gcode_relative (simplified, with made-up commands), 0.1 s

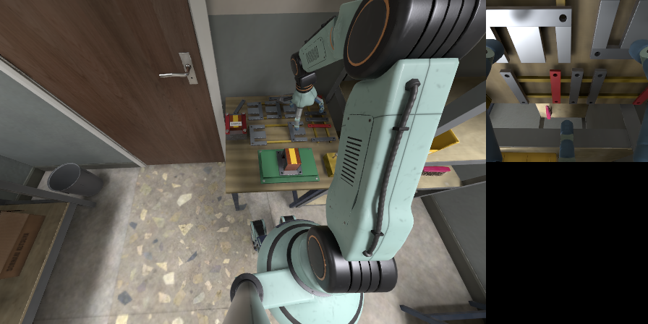R 496 -132 922, -4 -29 -96, 82 -56 14, 136, tips 0 -76 146, 66 38 146, -65 38 146. Base. Camera 34 202 1492, 42 -6 -91, -13 -99 0

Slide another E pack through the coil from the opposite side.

G91 G1 X19.7 Y-1.0 Z-3.9 A0.0 B0.0 C0.0 S135.8
